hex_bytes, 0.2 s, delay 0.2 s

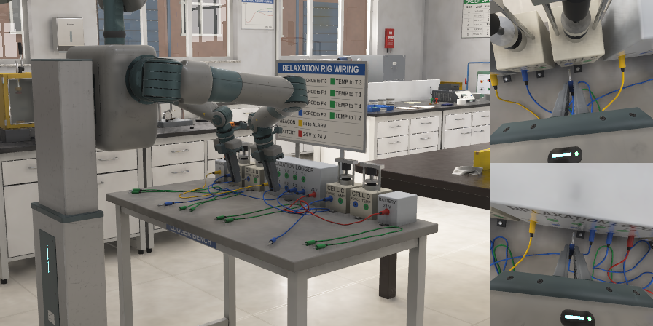R 105 490 2354, 21 97 16, 61 0 -79, 11. L -38 491 2535, 21 97 16, 62 0 -79, 11. Base. Camera 542, 0 17 99, 100 1 0

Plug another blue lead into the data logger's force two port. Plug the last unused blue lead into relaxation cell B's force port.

874806823800800800FEF8737FB827800800800FF1800800800
